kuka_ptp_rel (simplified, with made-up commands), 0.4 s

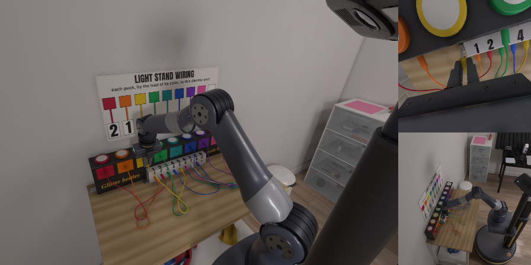R joints -17 53 60 -4 56 19, 652 168 126, 20 0 -98, 0 -100 0, 11. Torso joints 445. Base. Camera -84 386 712, 73 -49 -49, -53 -85 5

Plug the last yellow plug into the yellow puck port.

PTP_REL {A1 0.15, A2 0.82, A3 -1.14, A4 0.05, A5 0.31, A6 -0.20}
GRIP(0.4)
